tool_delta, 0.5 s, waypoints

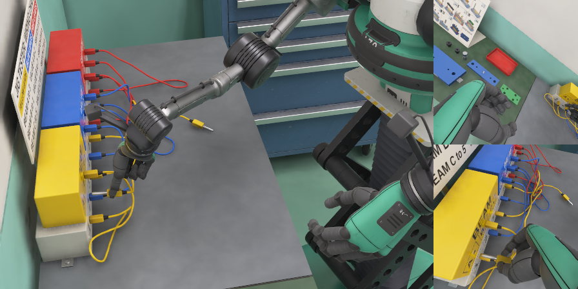R -236 823 896, -40 86 -32, -5 32 94, 1, tips 15 36 124, 16 60 125, 7 45 63, -10 43 56, -22 42 51. L 134 621 608, -48 57 67, 55 -40 73, 25, tips 15 -26 124, 21 -67 126, 4 -67 125, -12 -68 122, -27 -69 109. Base. Camera 939, -2 62 78, 100 3 0

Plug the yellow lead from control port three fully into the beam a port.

R506503506511481519499t502516495i503482493m500500500r500500500l500500500 L501500500500500500501t500500500m500500500r500500500l500500500 B500500500
